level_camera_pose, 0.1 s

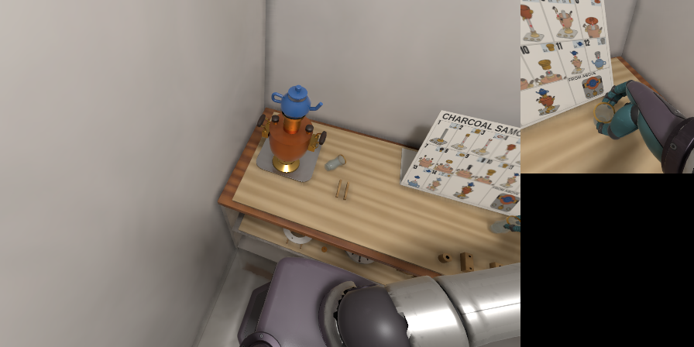R 829 756 263, -19 88 43, 92 0 39, 36, tips 15 20 124, 24 72 125, 6 70 125, -9 40 61, -21 40 55. Base. Camera 857, 0 86 51, 100 0 0
R707689316481588543592500539036t500500500i500500500m500500500r500500500l500500500 B500500500

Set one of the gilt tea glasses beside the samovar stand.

R707687316481588543592500539022t501512498i499492498m500494498r500500498l500500498
